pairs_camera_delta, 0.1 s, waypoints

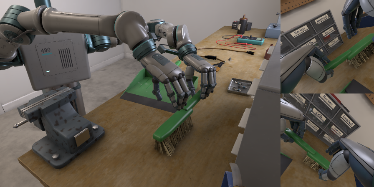R 84 16 546, 11 89 45, 78 20 -59, 58, tips 15 11 122, 21 84 123, 4 84 123, -12 85 119, -28 86 105. L 187 3 636, 3 99 14, -57 -9 82, 18, tips 16 -30 122, 21 -65 123, 4 -60 123, -12 -57 119, -27 -63 108. Camera 395, -3 -87 -50

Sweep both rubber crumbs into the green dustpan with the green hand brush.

R: position x=+6 y=+9 z=+8 rotation rx=-0.2 ry=+0.2 rz=-0.3 grip=+1 thumb thumb_x=+1 thumb_y=-1 thumb_z=+0 index index_x=+0 index_y=+0 index_z=+0 middle middle_x=+0 middle_y=+0 middle_z=+0 ring ring_x=+0 ring_y=+0 ring_z=+0 little little_x=+0 little_y=+0 little_z=+0 | L: position x=-8 y=+4 z=+0 rotation rx=+0.1 ry=+0.2 rz=+0.2 grip=-15 thumb thumb_x=-1 thumb_y=-22 thumb_z=-8 index index_x=-1 index_y=+10 index_z=-3 middle middle_x=+0 middle_y=+8 middle_z=-3 ring ring_x=+0 ring_y=+2 ring_z=-1 little little_x=+0 little_y=+0 little_z=+0
